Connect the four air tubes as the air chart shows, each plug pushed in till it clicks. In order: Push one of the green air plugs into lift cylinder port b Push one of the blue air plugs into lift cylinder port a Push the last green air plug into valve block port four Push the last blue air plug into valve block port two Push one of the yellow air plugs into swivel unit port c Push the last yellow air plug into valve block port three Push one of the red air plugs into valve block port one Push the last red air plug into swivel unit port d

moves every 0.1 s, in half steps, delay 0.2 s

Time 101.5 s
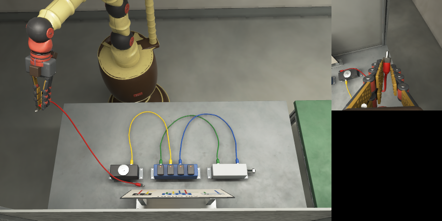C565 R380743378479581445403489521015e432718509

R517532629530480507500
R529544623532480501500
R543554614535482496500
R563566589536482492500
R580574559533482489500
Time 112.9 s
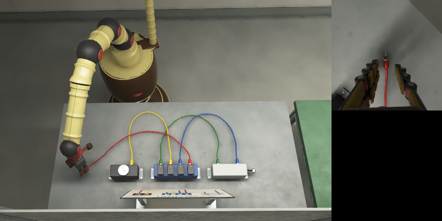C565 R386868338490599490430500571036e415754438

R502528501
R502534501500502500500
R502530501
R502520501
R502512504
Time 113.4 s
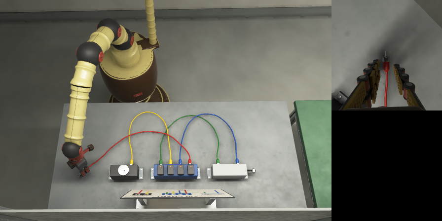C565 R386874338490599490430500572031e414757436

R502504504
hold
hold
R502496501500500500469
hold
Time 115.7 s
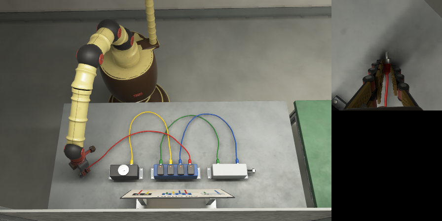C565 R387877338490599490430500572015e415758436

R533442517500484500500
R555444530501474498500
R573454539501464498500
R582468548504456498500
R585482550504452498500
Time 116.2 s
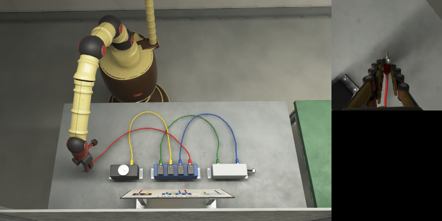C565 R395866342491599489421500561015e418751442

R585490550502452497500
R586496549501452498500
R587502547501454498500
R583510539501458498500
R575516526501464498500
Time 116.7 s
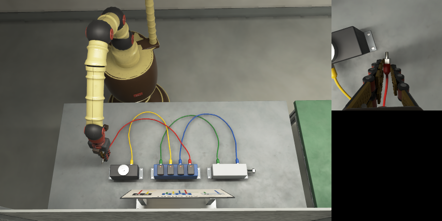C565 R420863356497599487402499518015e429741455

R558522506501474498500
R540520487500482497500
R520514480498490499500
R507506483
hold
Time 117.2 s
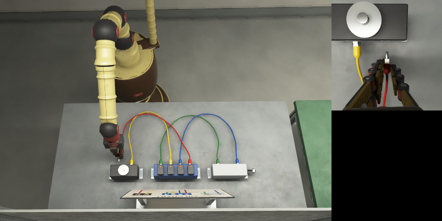C565 R433869357500599487400500496015e433742454

R500496500
hold
hold
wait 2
R500496500
R499494494
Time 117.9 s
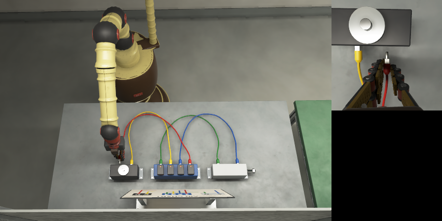C565 R434869355500599487400500495015e433743452

R499494492503498500500
R499496492
R499498492500500500500
R500496490
R502494491
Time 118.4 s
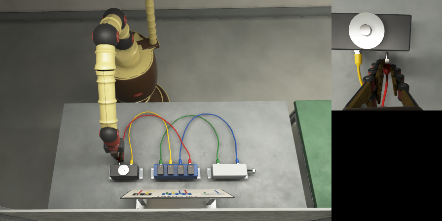C565 R434869352501599488400500495015e433744450

R502496491
R500496490
R501496488
R501496486
R501496486
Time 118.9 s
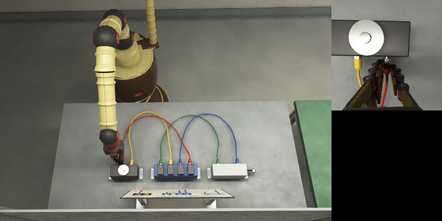C565 R434869350501599488400500495015e433745449

R502496484
R501498481
R500496483
hold
R500496490
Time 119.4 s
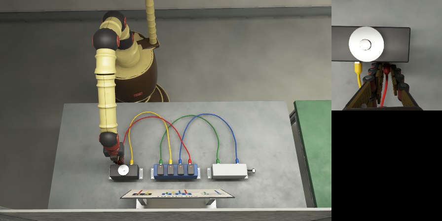C565 R434869348500599489400500495016e433747446

R499496494
R500496500
R499496504
R500496507
hold
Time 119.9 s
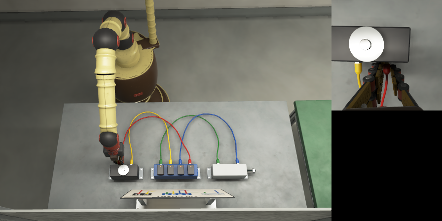C565 R434869348500599488400500495015e433746447

hold
R500496503500500500514
R502496501
R500496500
hold
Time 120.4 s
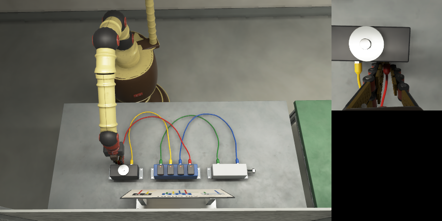C565 R434869348501599488400500495015e433746447

hold
hold
hold
hold
R500478510
R501460518
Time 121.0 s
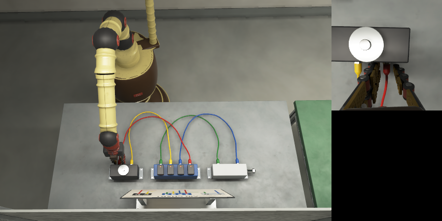C565 R434869348501599488400500495030e433746447

R501440533496500499500
R502432548490502500540
R500424560480502500540
R502426568470502500540
R500430574466504499540
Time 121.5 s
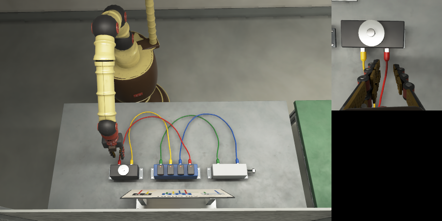C565 R434855357501598479400500496030e433735464

R501436576464504498540
R502446568468504499539
R500456560476502499500
R500468544486500499500
R499478529491500498500
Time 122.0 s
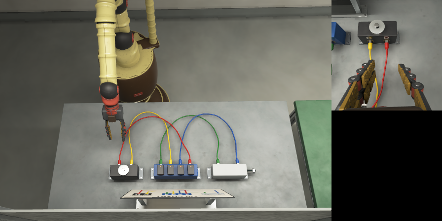C565 R434840374500588452400500499057e433726495

R499488514
R498494506
hold
hold
R498496503499500502500
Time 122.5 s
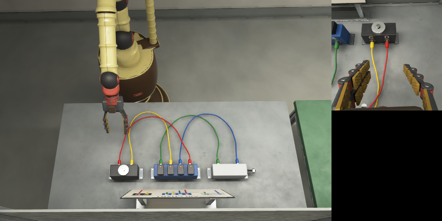C565 R434836379501585447400500499075e433725507

hold
hold
hold
R500498500
hold
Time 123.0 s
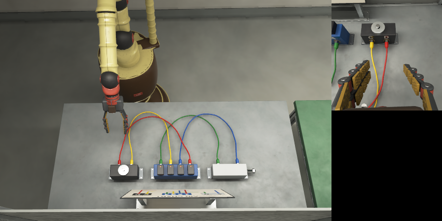C565 R434836380500585447400499499075e433725507

R499498502
hold
hold
hold
hold
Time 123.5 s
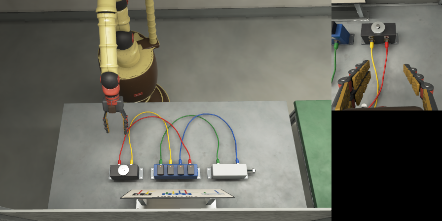C565 R434836379500585447400499499075e433725507

hold
hold
hold
hold
hold
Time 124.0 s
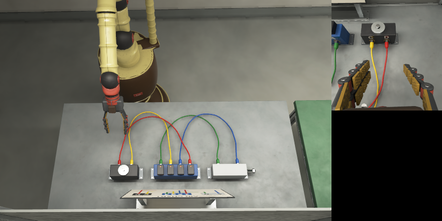C565 R434836379500585447400499499075e433725507

done
